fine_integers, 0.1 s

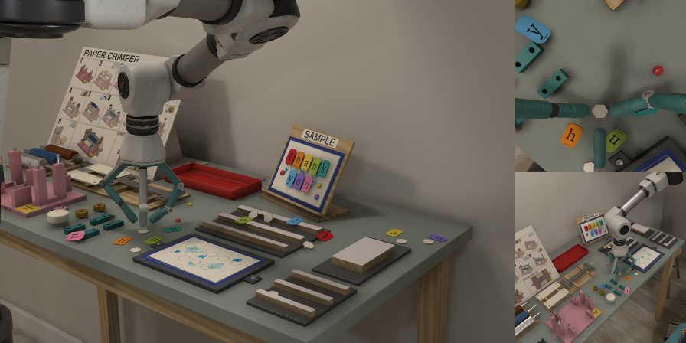R 443 181 -3, -1 4 -100, 36 -93 -5, 26, tips 0 -20 168, 17 10 168, -17 9 168. Base. Camera -344 -829 510, 71 64 -29, 67 -74 0
44338,18121,-316,-30420,-5751,86,2599,0,-1975,16757,1678,955,16752,-1678,918,16758,0,0,0

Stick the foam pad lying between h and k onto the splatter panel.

44295,18042,-1880,-30445,-5670,59,2597,0,-1986,16765,1753,1001,16765,-1706,924,16771,0,12,-1
